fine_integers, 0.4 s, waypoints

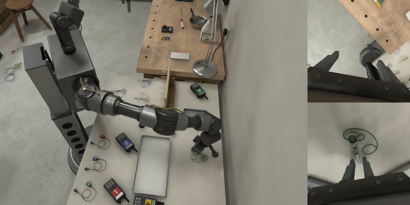R 519 -563 24, -12 23 -97, -89 -46 0, 22. L 486 417 376, 0 0 -100, 0 -100 0, 110. Base. Camera 84 -988 1173, 24 56 -79, 92 -40 0
51883,-56280,2428,-25551,15505,3375,2202,48621,41749,37610,-31415,-6,6,11000,0,0,0

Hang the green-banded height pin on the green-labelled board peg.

51853,-56278,1538,-25549,15499,3353,2202,48616,41768,37602,-31417,-5,3,11000,-2,0,2
